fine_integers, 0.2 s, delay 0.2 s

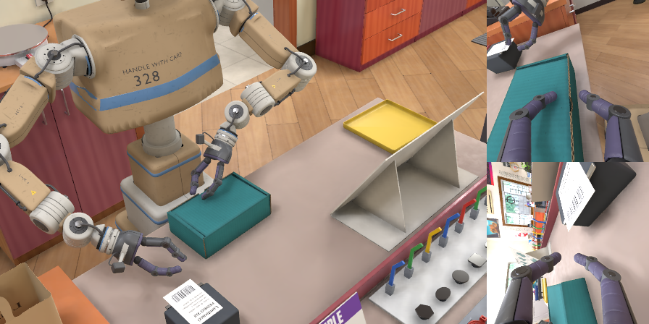R 543 -287 885, 64 66 -40, -21 -35 -91, 19, tips 0 -19 146, 0 17 146. L 356 -95 874, 22 -77 -60, -96 -7 -27, 34, tips 0 26 146, 0 -25 146. Base. Camera 1380 -701 1846, -64 48 -60, 62 78 -5
54254,-28680,88547,-19061,6737,-5616,1921,0,-1851,14574,0,1730,14607,35590,-9458,87442,17138,-18162,11096,3431,0,2582,14574,0,-2509,14628,0,0,0

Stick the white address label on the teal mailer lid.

56438,-33081,87923,-14772,9803,-8045,1994,0,-1909,14588,0,1765,14618,35526,-9458,87118,17159,-18164,10974,3142,0,2556,14569,0,-2141,14648,-6,-3,-4
